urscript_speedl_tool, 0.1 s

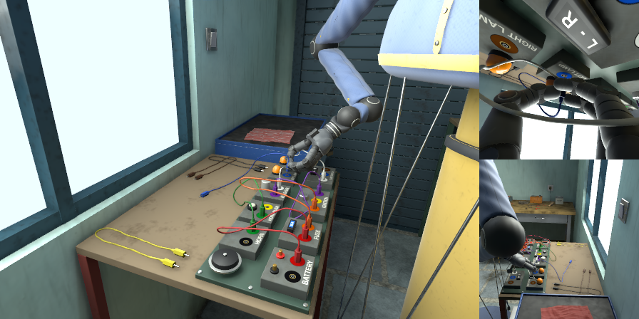R 179 385 940, -75 65 -11, 25 12 -96, 0, tips 0 -8 159, 15 1 158, -15 19 161. Base. Camera 453, 0 36 93, 100 -1 0

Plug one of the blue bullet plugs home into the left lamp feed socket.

speedl(in_tool([0.010, 0.000, 0.009, 0.00, 0.00, 0.00]), a=5)
rq_move(255)
set_thumb([0.000, 0.000, 0.000])
set_index([0.000, 0.000, 0.000])
set_middle([0.000, 0.000, 0.000])
set_base([0.000, 0.000, 0.00])
